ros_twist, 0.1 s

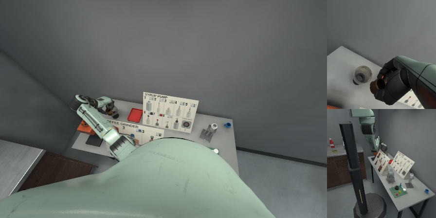R 476 509 216, -6 -2 -100, 98 -21 -5, 33, tips 19 30 148, 32 81 150, 8 82 150, -14 51 67. Base. Head 12 57. Camera 98 15 961, 53 11 -84, 20 -98 0

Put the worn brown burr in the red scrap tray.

twist: {linear: {x: 0.145, y: -0.130, z: -0.130}, angular: {x: -0.06, y: 0.01, z: -0.19}}
gripper: {position: 0.018}
thumb: {thumb_x: 0.000, thumb_y: 0.000, thumb_z: 0.000}
index: {index_x: 0.000, index_y: 0.000, index_z: 0.000}
middle: {middle_x: 0.000, middle_y: 0.000, middle_z: 0.000}
ring: {ring_x: 0.000, ring_y: 0.000, ring_z: 0.000}
cmd_vel: {linear: {x: 0.000, y: 0.000}, angular: {z: 0.00}}
head: {pan: 0.00, tilt: 0.00}
